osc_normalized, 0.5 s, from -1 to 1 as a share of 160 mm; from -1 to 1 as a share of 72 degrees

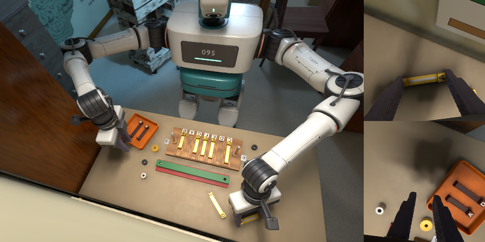R 489 -241 88, 0 1 -100, -98 -19 0, 30. L 621 232 23, 26 15 -95, 52 -86 0, 73. Base. Camera 704 79 715, -49 -19 -85, -25 97 -7

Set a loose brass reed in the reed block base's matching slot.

[0.000, 0.000, 0.000, 0.000, 0.000, 0.000, 0.54, -0.050, -0.071, 0.137, 0.000, 0.004, -0.103, 0.01, 0.000, 0.000, 0.000]
